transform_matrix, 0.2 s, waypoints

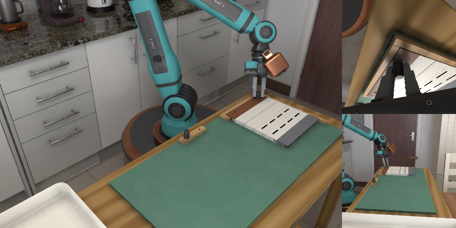R 217 302 784, 45 -1 -89, 4 100 0, 18. Camera 1279 53 1377, -83 -7 -55, -7 100 -1
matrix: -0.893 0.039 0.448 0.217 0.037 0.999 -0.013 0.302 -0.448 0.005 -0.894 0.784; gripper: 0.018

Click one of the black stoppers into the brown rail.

matrix: -0.898 0.040 0.439 0.218 0.037 0.999 -0.016 0.301 -0.439 0.002 -0.898 0.771; gripper: 0.001
